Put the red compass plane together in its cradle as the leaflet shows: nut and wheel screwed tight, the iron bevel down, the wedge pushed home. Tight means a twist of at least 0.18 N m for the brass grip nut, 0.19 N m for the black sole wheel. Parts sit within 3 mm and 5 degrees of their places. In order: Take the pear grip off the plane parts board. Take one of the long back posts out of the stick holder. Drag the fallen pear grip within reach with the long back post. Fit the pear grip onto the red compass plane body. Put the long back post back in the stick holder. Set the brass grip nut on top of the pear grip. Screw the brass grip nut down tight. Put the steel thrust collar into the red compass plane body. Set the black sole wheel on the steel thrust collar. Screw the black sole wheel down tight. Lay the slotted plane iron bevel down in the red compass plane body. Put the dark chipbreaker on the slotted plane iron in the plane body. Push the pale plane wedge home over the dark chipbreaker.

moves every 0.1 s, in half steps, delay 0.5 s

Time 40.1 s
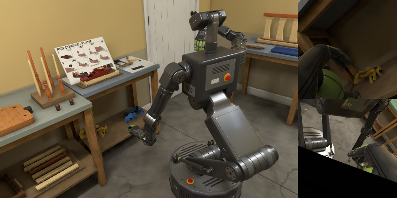C528 R593625658500600500463500407096t515488623i521606624m504606625r487607622l472604602e656611653 L451763603444562555544579457057t515490624i523417626m507417625r490460566l479461560e494688531

R498458499e500460500 L500458500e500460500
R500460500e500460500 L501460498e502460501
R501456498e500458500 L500456500e498458499
R501456498e500460500 L500456500e498458499
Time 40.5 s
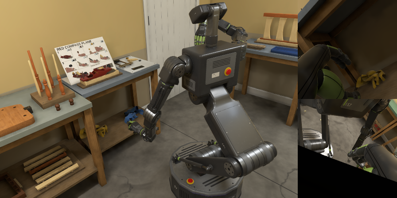C528 R593617658500600500463500407096t515488623i521606624m504606625r487607622l472604602e656603653 L451754603444562555544579457057t515490624i523417626m507417625r490460566l479461560e495679531

R500458497e500460500 L500458500e500460500
R500462497e500462500 L501462498e503462502
R501458498e500460500 L501460498e502460501
R501458498e500460500 L500458500e502460501
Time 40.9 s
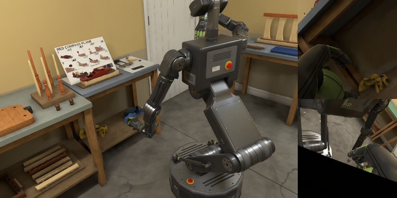C528 R593608658500600500463500407096t515488623i521606624m504606625r487607622l472604602e656594653 L451745603444562555544579457057t515490624i523417626m507417625r490460566l479461560e495670531

R501458498e500458500 L500456500e500458500
R500458497e500458500 L501456498e500458500
R500456497e500458500 L500456497e500458500
R501458498e500460500 L498460499e504460505
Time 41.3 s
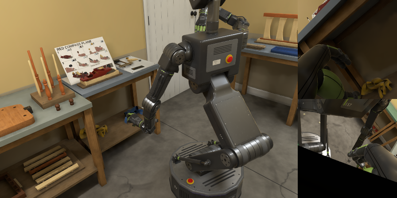C528 R593599658500600500463500407096t515488623i521606624m504606625r487607622l472604602e656585653 L451737603444562555544579457057t515490624i523417626m507417625r490460566l479461560e495661531

R501464498e503462500 L500466500e509462511
R501472498e504466498 L503472500e513468517
R502478497e503476500 L501478498e507476510
R501484496e500486500 L500484500e502484501
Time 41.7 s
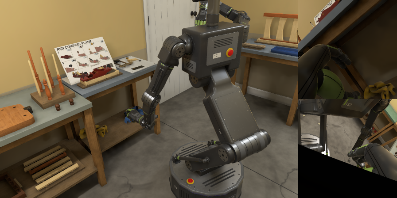C528 R593590658500600500463500407096t515488623i521606624m504606625r487607622l472604602e656576653 L451728604444562555544579457057t515490624i523417626m507417625r490460566l479461560e495652531

R500490497 L500490500e498494499
R500494497
hold
hold
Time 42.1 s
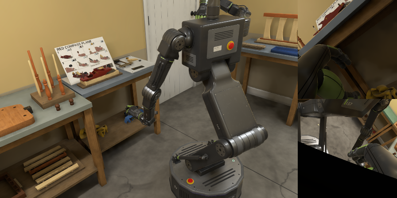C528 R593583658500600500463500407096t515488623i521606624m504606625r487607622l472604602e657568652 L451720603444562555544579457057t515490624i523417626m507417625r490460566l479461560e496644533

L506492512500508493500t500494500i500504500m500505500
L513484529500518486500
L526472546498528479500t500494500i500504500m500505500
L544462556498536472500t500496500i500505500m500505500
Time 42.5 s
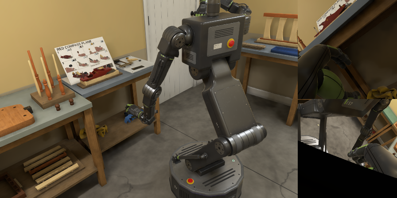C528 R593581658500600500463500407096t515488623i521606624m504606625r487607622l472604602e657566652 L451718604444562555544579457057t515490624i523417626m507417625r490460566l479461560e497642534

L563448557494546464500t500499500i500502500m500501500
L582438551490552459500t500490499i500506499m500506499r500500498l500500499e418436474
L592426536487552456500t500497499i500503499m500503499r500500499l500501500
L594420523483550458500t501489498i500507499m500507498r500500498l500500498
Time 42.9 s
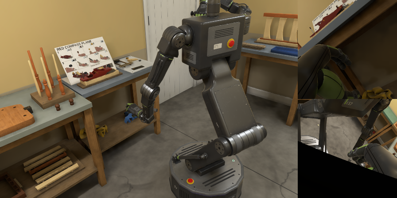C528 R593581658500600500463499407096t515488623i521606624m504606625r487607622l472604602e657566652 L452717607451564558545576454051t515486624i523420626m507420625r490460566l479461560e493640531

L593414510479548460500t500503500i500499500m500499500r500500501l500500501
L591412503476548465500m500498501
L582412499474544471500t499506501
L572412500474540474500e456434520
